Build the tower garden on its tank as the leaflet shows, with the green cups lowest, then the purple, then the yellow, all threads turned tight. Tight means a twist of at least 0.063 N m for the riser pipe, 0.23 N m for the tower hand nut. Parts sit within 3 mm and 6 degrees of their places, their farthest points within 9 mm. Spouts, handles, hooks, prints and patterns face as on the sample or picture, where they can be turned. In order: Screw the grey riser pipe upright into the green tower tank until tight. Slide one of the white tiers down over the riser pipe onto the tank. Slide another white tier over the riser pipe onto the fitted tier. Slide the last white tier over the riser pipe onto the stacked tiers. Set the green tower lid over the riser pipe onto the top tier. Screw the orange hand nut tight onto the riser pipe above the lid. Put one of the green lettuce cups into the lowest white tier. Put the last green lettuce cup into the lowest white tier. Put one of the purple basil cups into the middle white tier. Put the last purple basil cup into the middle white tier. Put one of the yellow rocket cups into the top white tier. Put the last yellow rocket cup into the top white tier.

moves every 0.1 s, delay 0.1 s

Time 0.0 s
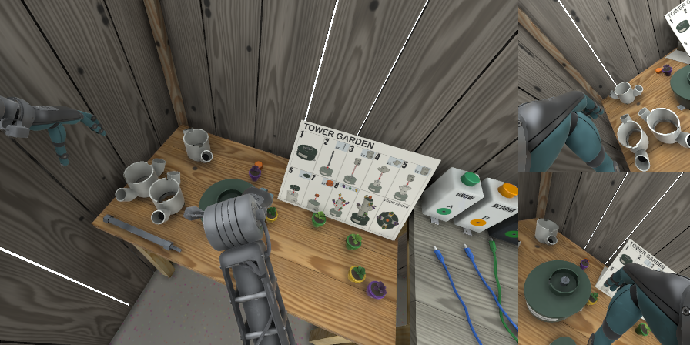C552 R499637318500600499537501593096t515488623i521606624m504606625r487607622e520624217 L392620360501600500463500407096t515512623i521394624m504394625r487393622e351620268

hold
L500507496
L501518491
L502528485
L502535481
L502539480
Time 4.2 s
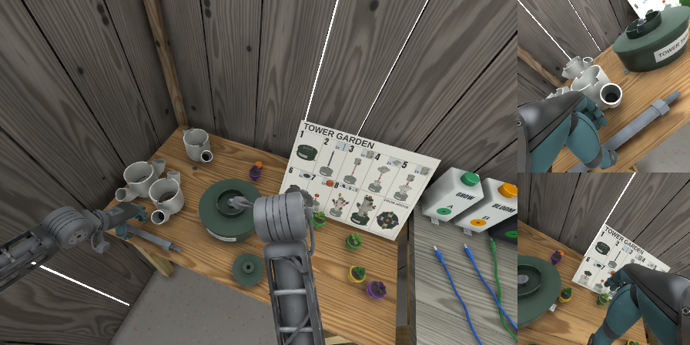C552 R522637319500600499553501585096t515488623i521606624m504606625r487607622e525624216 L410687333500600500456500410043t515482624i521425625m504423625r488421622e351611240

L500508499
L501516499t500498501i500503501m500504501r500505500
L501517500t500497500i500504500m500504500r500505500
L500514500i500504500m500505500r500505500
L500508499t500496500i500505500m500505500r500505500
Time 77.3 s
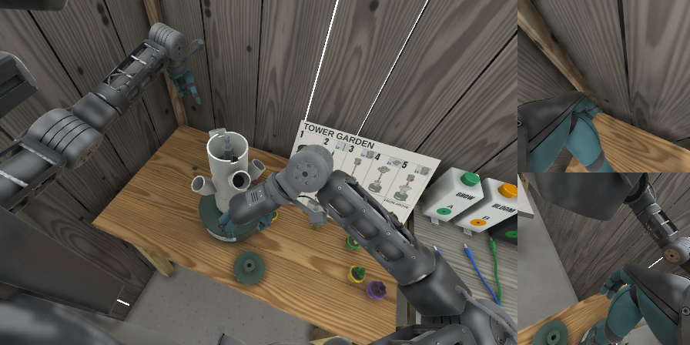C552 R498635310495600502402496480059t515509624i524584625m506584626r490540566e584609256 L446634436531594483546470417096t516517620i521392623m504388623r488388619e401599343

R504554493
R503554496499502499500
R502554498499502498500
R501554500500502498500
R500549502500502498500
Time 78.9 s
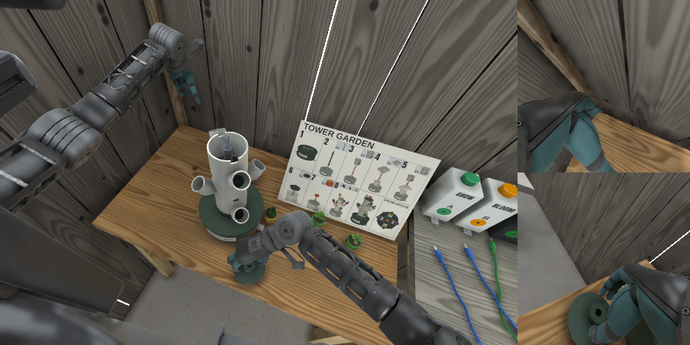C552 R501686306500600500401500486052t515513624i524580625m506580626r490540566e581621246 L446634436531594483546470417096t516517620i521392623m504388623r488388619e401599343

R500508500t500504500i500495500m500494500
Rt500504500i500495500m500494500
Rt500504500i500495500m500494500
Rt500504500i500495500m500494500
Rt500504500i500495500m500494500
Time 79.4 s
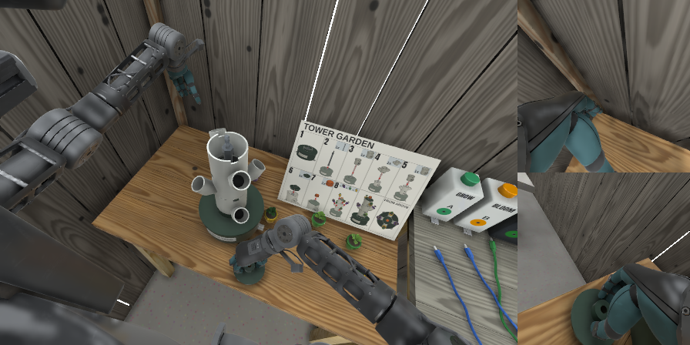C552 R501690306500600500401500486038t515519624i524573625m506572626r490540566e580622246 L446634436531594483546470417096t516517620i521392623m504388623r488388619e401599343

Rt500504500i500495500m500494500
Rt499504500i500495500m500494500
Rt499500500i500495500m500499499
Ri500494500m500500499
Rt500505499i500499499m500496498
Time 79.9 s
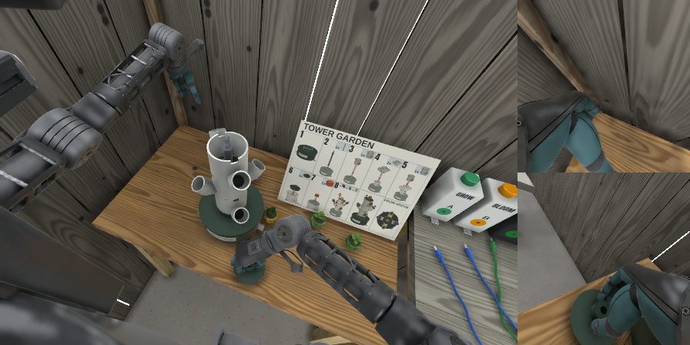C552 R501690306500600500401500486029t515521625i524566626m506566626r490540566e580622246 L446634436531594483546470417096t516517620i521392623m504388623r488388619e401599343

Rt501513498i499497499m500493498r500500498
Rt502516497i499496498m500492498r500500497
Rt501515497i499495499r500500497
Ri499494498m499492497r500500497
Rr500500497
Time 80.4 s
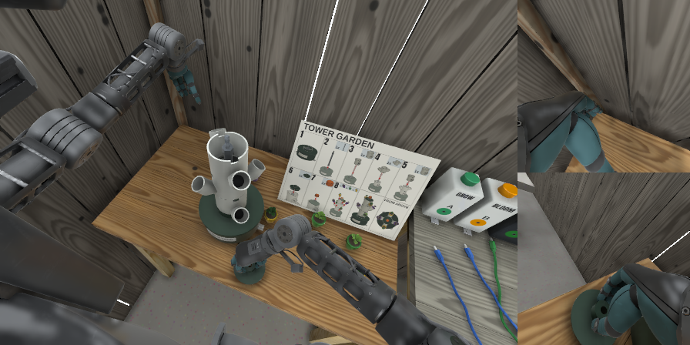C552 R501690306500600500401500486027t515523625i524564625m506566626r490540563e580622246 L446634436531594483546470417096t516517620i521392623m504388623r488388619e401599343

Rr500500497
hold
Ri500495499r500501497
hold
hold
R501484500r500501498
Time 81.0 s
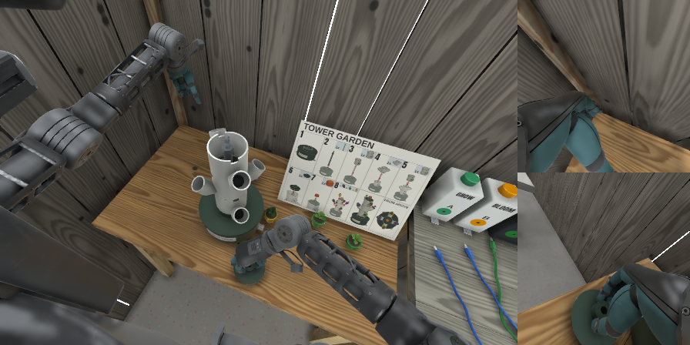C552 R501690306500600500401500486026t515523625i524564625m506565626r490541558e580622246 L446634436531594483546470417096t516517620i521391623m504388623r488388619e401599343

R502466499498500499500
R504453499497500499500m500491497
R505447498496500499500t500515496r500501499
R506445498495501499500t500517496i498494498m500490497
R507446498495501499500t501519495i498493498m500489496
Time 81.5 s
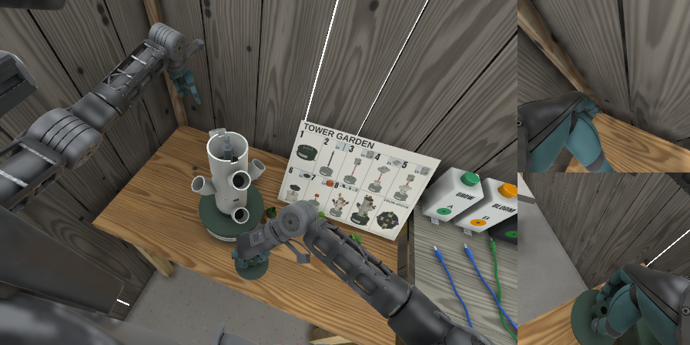C552 R502671305501600496401501486026t515523625i524564625m506565626r490542556e583615247 L446634436531594483546470417096t516517620i521391623m504388623r488388619e401599343

R507446499496501499500
R506446501497502499500
R504446504497502499500
R503447506497502499500
R502447509498503499500
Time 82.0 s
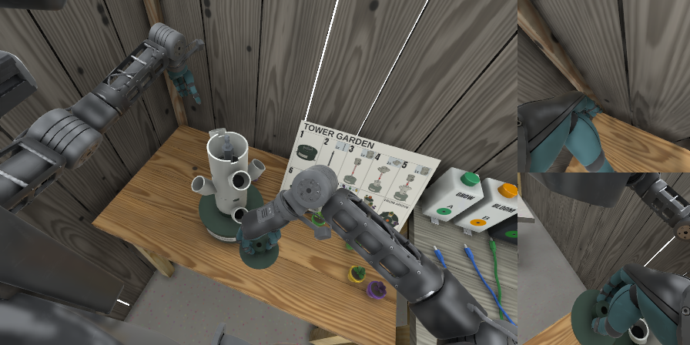C552 R506641305503599489401502489026t515524624i524564625m506566626r490543556e586607251 L446634436531594483546470417096t516517620i521391623m504388623r488388619e401599343

R500447512499503499500e498493525
R497448516500503500500e495492531
R495450520501504500500
R493452524501504500500
R490454527502504500500
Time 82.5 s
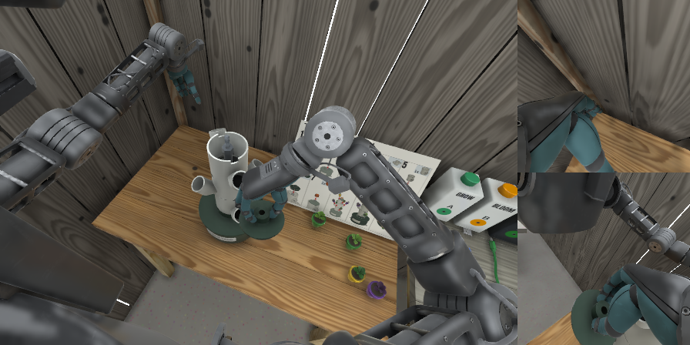C552 R505612312503599488400502495026t515524624i524564625m506566626r490543556e583603266 L446634436531594483546470417096t516517620i521391623m504388623r488388619e401598343

R487458531503504500500
R484462534503505500500
R481466537504505501500
R479472540504505501500
R477480543504505501500
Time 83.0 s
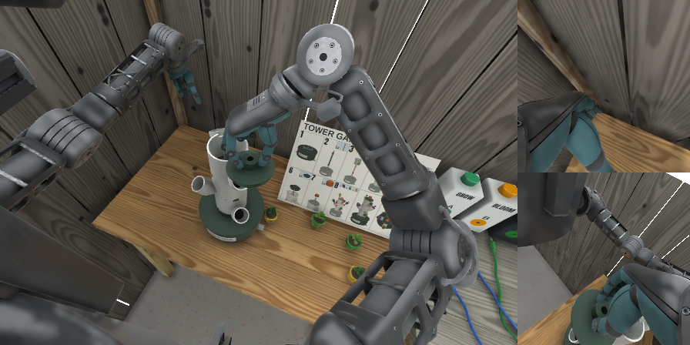C552 R497590330502600493400502503026t515524624i524564625m506566626r490543556e572596289 L446634436531594483546470417096t516517620i521391623m504388623r488388619e401598343

R476489544505504501500t500518496m500488495
R480502536505503501500
R486512525503503500500
R493511512502502500500
R498505504
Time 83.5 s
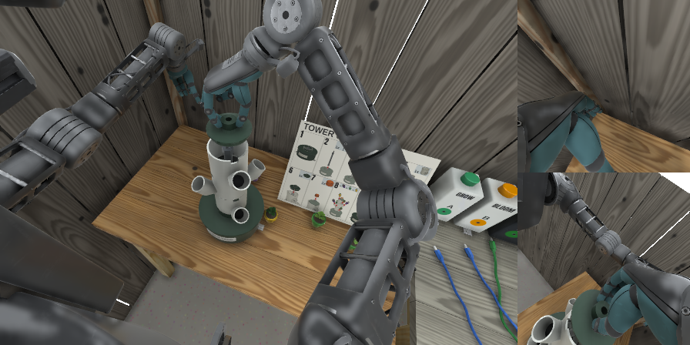C552 R486587350500600499401501510026t515523625i523563625m506565626r490543556e561592302 L446634436531594483546470417096t516517620i521391623m504388623r488388619e401598343

hold
hold
hold
R499502500501500501500
R498504499502500502500e504503496
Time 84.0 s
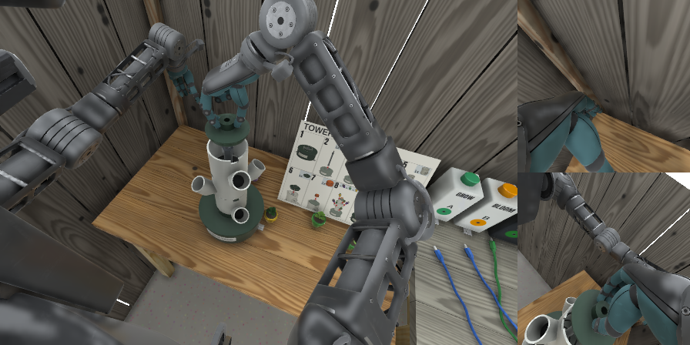C552 R485588351500600500401500511026t515523625i523563625m506565626r490543556e560593302 L446634436531594483546470417096t516517620i521391623m504388623r488388619e401598343

R499505499502500501500e504503496
R500505500e503502497
R500505500
R500505500
R500506500
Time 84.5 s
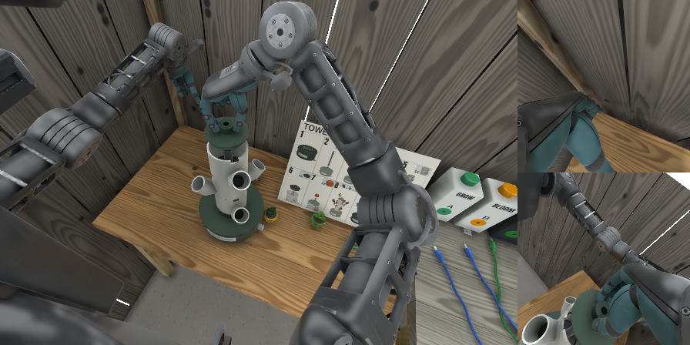C552 R484591351499600502401499511026t515523625i523563625m506565626r490543556e562594300 L446634436531594483546470417096t516517620i521391623m504388623r488388619e401598343

R500506500
R500505500
R500505500
R500505500
R500505500
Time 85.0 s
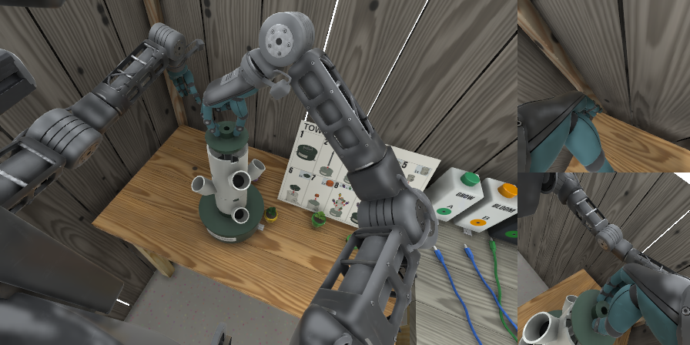C552 R485595351499600502401499511026t515523625i523563625m506565626r490543556e563596299 L446634436531594483546470417096t516517620i521391623m504388623r488388619e401598343

R500505500 Li500498498
R500506500
R500506500t502518495i499494498
R500505500
R500505500
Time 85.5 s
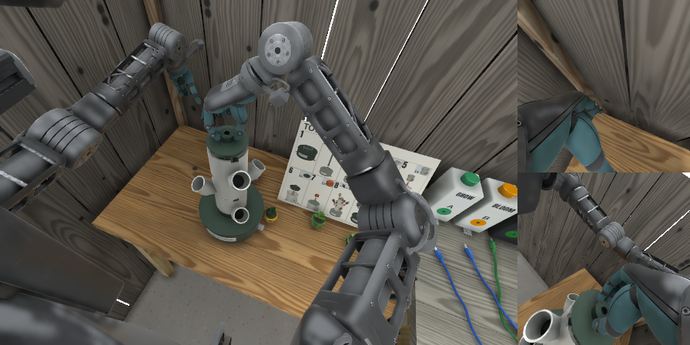C552 R484598351499600502401499511026t515523625i524563625m506565626r490543556e563598299 L446634436531594483546470417096t516517620i521392623m504388623r488388619e401598343

R500505500
R500505500
R500505500
R500505500
R500505500
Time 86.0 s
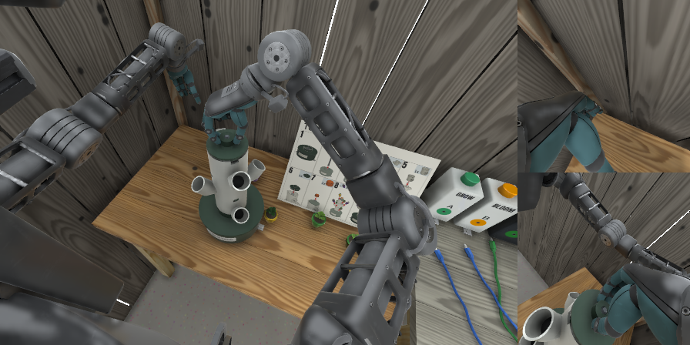C552 R484601351499600502401499511026t516524624i524564625m506565626r490543556e564599298 L446634436531594483546470417096t516517620i521392623m504388623r488388619e401598343

R500504499
hold
R500500500
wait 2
Rt500510498i499497499m500493497
Rt500501500i500499500m500499500
R500499500t500498500i500502500m500502500
Rt500496500i500504500m500504500
Rt500492500i500511500m500511500r500499502
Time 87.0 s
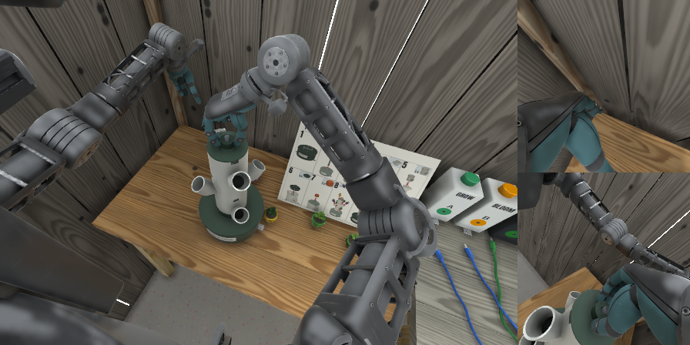C552 R484602351499600502401499511030t515521625i524565625m506567626r490543556e564600297 L446634436531594483546470417096t516517620i521392623m504388623r488388619e401598343

R500497500t500485499i500519500m500518499r500499505
R500483500t500490499i500515500m500514499r500497506
R502470502500501500500t500495500r500498506
R508471515500505500500m500501500r500499505
R514483529499509500500t500501500
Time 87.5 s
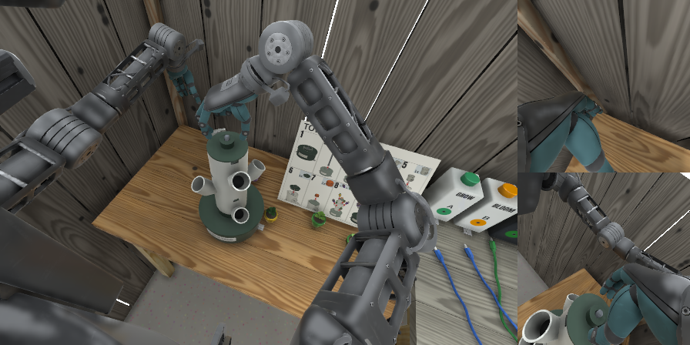C552 R485595351499600502401499512060t515509624i524583625m506584625r490540562e563597299 L446634436531594483546470417096t516517620i521392623m504388623r488388619e401598343

R517504537499512501500t500501500r500500502
R517524539499512500500
R516535537499512500500r500500501e501507498
R515539535499512500500e500510498
R515541534499512500500e498512499
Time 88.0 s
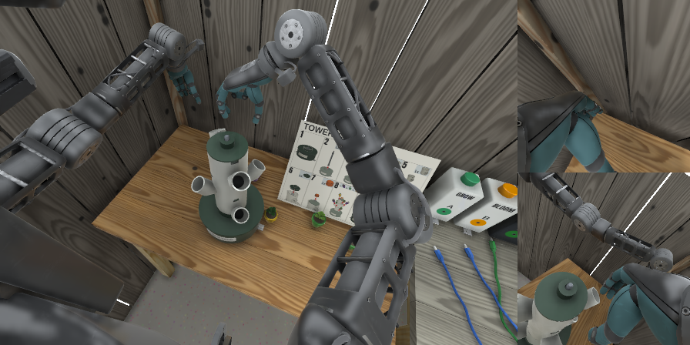C552 R493599369498600500405499531059t515510624i524584625m506584625r490540566e561595301 L446634436531594483546470417096t516517620i521392623m504388623r488388619e401599343

R513543532500512500500
R512544530500512499500
R511545528500512499500
R511546527500512500500
R510547526500511500500
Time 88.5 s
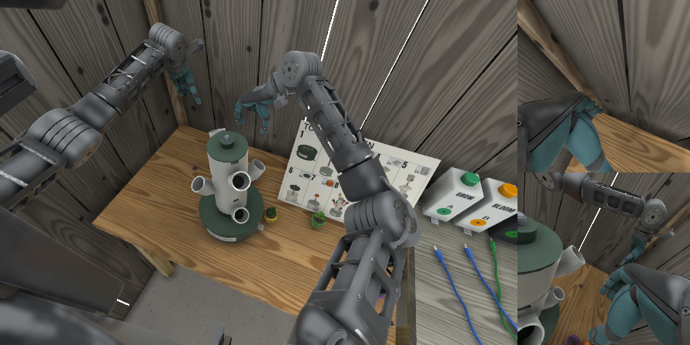C552 R500623387499600498415500552059t515510624i524584625m506584625r490540566e559603301 L446634436531594483546470417096t516517620i521392623m504388623r488388619e401599343

R509548524501511500500
R508549523501512499500
R508550521500512499500
R507549520501511500500
R506550518501511500500e488513502
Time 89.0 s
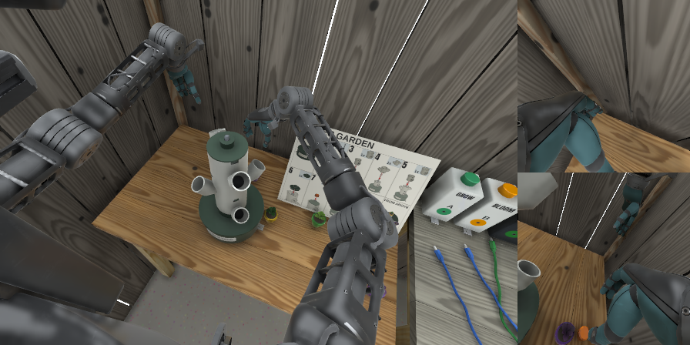C552 R505650400499600498428501569059t515510624i524584625m506584625r490540566e553612302 L446634436531594483546470417096t516517620i521392623m504388623r488388619e401599343

R505552515501511499500
R504552513501510499500
R503552511501510500500
R502545508501509500500 Li501496498
R501535504501507500500
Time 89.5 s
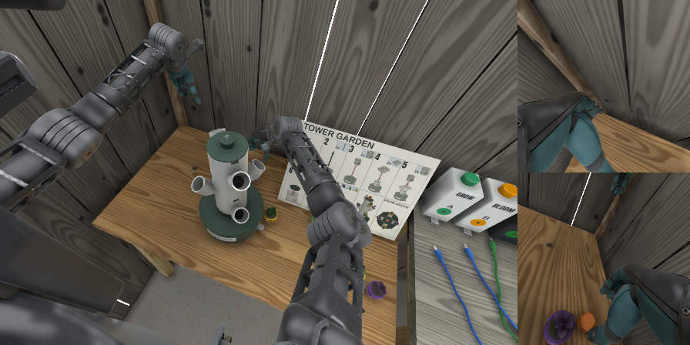C552 R508678408499600499443501582059t515510624i524584625m506584625r490540566e544620303 L446634436531594483546470417096t516517620i521392623m504388623r488388619e401599343

R500518502
R500506500501501499500
hold
hold
R500508500t500505500i500495500m500495500
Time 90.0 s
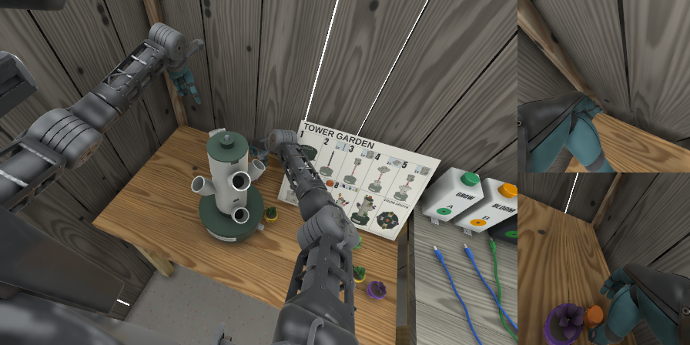C552 R508688409500600500449500586059t515510624i524584625m506584625r490540566e540623303 L446634436531594483546470417096t516517620i521392623m504388623r488388619e401599343

R500515499
R499517498t500505500i500495500m500495500
R500514499t500504500i500495500m500495500
R500508500t500504500i500495500m500495500
Rt500504500i500495500m500495500
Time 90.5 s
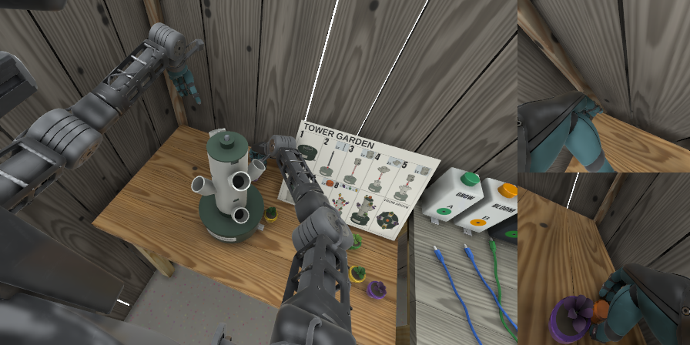C552 R508694408500600500449500586047t515515624i524578625m506578625r490540566e538625303 L446634436531594483546470417096t516517620i521392623m504388623r488388619e401599343

Rt500504500i500495500m500495500
Rt500504500i500495500m500495500
Rt499504500i500496500m500495500
R500500500t499504500i500496500m500495500
Rt500504500i500495500m500495500
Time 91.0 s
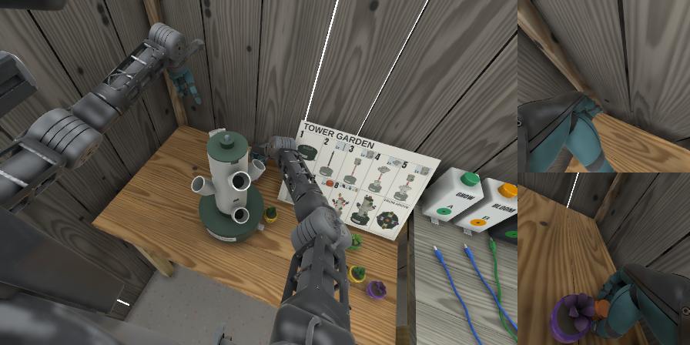C552 R508695408500600500449500586032t515522624i524569625m506569625r490540566e537625303 L446634436531594483546470417096t516517620i521392623m504388623r488388619e401599343

Rt500504500m500495500
Rt500499500i500495500m500500499
Rt501508498i500498499m500497498r500500499
Rt501517496i499495498m500493497r500500497
Rt502521495i499494498m500492498
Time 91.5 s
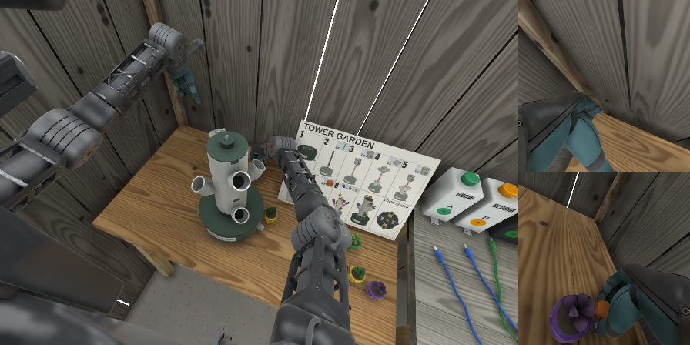C552 R508695408500600500449500586029t515522625i524565626m506566625r490540566e537625303 L446634436531594483546470417096t516517620i521392623m504388623r488388619e401599343

R500497500t501515497m500493498r500500497
R500484500500499501500m500492498r500500497
R500469499500497502500
R501457497500493502500r500500497e520487496
R501451493501490502500e523485496
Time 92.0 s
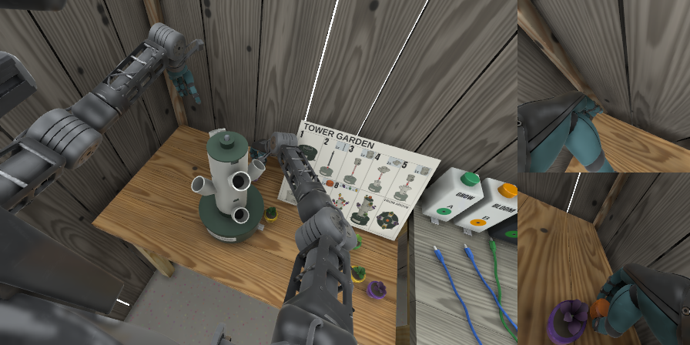C552 R508688408499600500447499585026t515525624i524566625m507566625r490540561e541623303 L446634436531594483546470417096t516517620i521392623m504388623r488388619e401599343

R500448490501489503500t501515496i499492498m499492497r500501497e522486495
R499449487500488503500t501517495m499491496e519487495
R497450485501487503500t501519495i498490498m499490496r500501498e518487495
R496451482501487503500t501520494i498490497m500489496r500501498
R495452480501487502500
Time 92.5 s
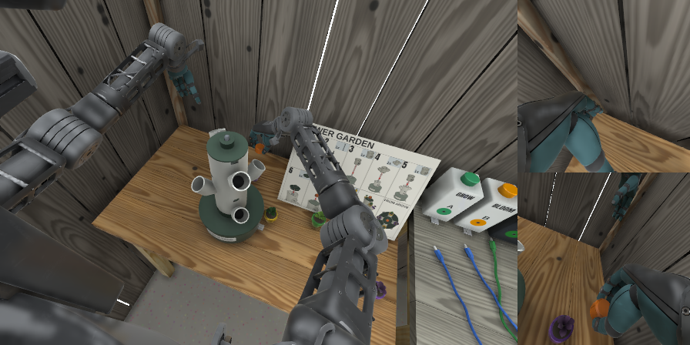C552 R507661402494600502430495571026t515525624i524566625m506566625r490541557e552616300 L446634436531594483546470417096t516517620i521392623m504388623r488388619e401599343

R494453479501487502500r500501499
R492454477500487501500
R492454476500486501500
R490455475501486500500
R489456473501486500500
